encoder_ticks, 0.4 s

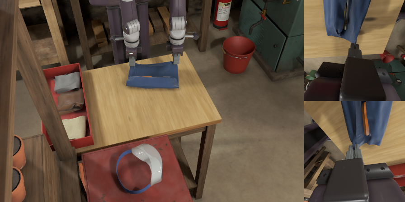R joints -20 61 -1 112 -1 13 -54, 385 -69 875, -9 -3 -100, 96 -26 -8, 6. L joints -8 61 -2 107 -2 17 -92, 441 136 887, -5 1 -100, -98 20 5, 2. Torso joints 812. Base. Camera 1555 -219 1874, -66 14 -74, 23 97 -3
1816,2744,2032,3328,2042,2198,1429,6,1954,2739,2027,3263,2030,2241,1007,2,812,0,0,2048

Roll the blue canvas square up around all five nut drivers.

1840,2751,2010,3280,2054,2275,1405,7,1949,2751,2004,3207,2034,2308,984,0,812,0,0,2048
